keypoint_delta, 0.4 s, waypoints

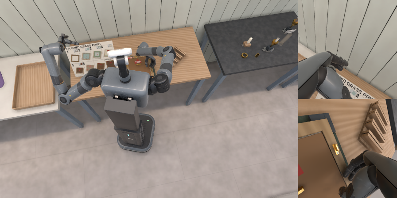R 4 1484 974, -18 83 -53, 86 40 33, 23, tips 17 27 123, 25 65 124, 6 67 125, -14 68 121. L -569 1060 911, 50 66 56, 82 -14 -56, 96, tips 17 13 122, 29 -106 123, 6 -107 125, -18 -107 121. Base. Camera 1529, 0 92 39, 100 0 0

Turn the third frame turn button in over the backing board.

R509500501496498499503501502t500501500i500502500r500500500 L501499500500501501500500501 B500500500
